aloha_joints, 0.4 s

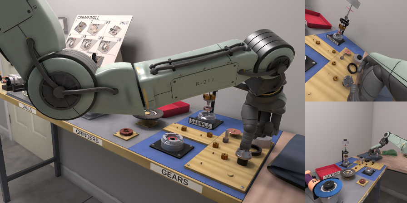R joints 51 23 82 26 -79 -43, 544 -407 60, 0 0 -100, 99 -11 0, 28, tips 22 24 129, 22 89 130, 8 53 89, -13 48 80. Torso joints 746. Base. Camera -44 -458 324, 83 48 -30, 51 -86 5
[0.883, 0.410, 1.438, 0.446, -1.376, -0.757, 0.24, 0.022, 0.024, 0.129, 0.022, 0.089, 0.130, 0.008, 0.053, 0.089, -0.013, 0.048, 0.080, 0.746, 0.000, 0.000, 0.000]

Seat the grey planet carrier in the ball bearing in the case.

[0.874, 0.380, 1.410, 0.447, -1.320, -0.773, 0.21, 0.022, 0.026, 0.128, 0.022, 0.087, 0.130, 0.008, 0.053, 0.089, -0.013, 0.048, 0.080, 0.746, 0.000, 0.000, 0.000]
